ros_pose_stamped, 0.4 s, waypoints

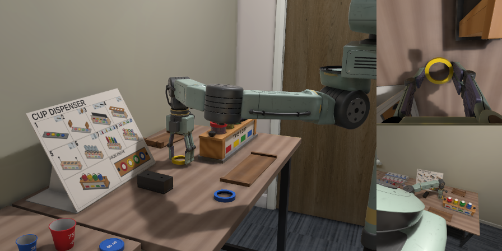R 740 -4 28, 0 0 -100, -100 9 0, 60. Base. Camera 125 1189 507, 42 -87 -26, -90 -44 -1
pose: {position: {x: 0.7399, y: -0.0042, z: 0.0283}, orientation: {x: 0.676, y: -0.737, z: -0.001, w: 0.000}}
gripper: {position: 0.0599}
base: {forward: 0.0000, left: 0.0000, turn_left: 0.000}

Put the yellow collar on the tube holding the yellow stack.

pose: {position: {x: 0.7363, y: -0.0120, z: 0.1448}, orientation: {x: 0.676, y: -0.737, z: -0.001, w: -0.002}}
gripper: {position: 0.0510}
base: {forward: 0.0001, left: 0.0000, turn_left: 0.000}
